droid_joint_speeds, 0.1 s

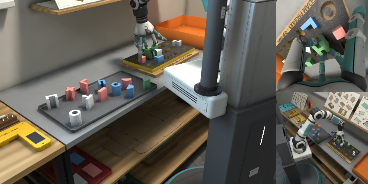R joints -9 31 99 -11 56 -6, 587 39 872, -7 -17 -98, 93 35 -13, 42, tips 0 -29 146, 104 -34 137, 17 24 146, -17 24 146, -109 -35 133. Torso joints 604. Base. Camera -677 764 1410, 78 -41 -48, -47 -88 -2

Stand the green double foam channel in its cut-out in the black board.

[-0.02, 0.03, -0.03, 0.00, 0.01, 0.02, 0.75, 0.000, 0.000, 0.000, 0.000, 0.000, 0.000, 0.000, 0.000, 0.000, 0.000, 0.000, 0.000, 0.000, 0.000, 0.000, 0.000, 0.000, 0.000, 0.00]
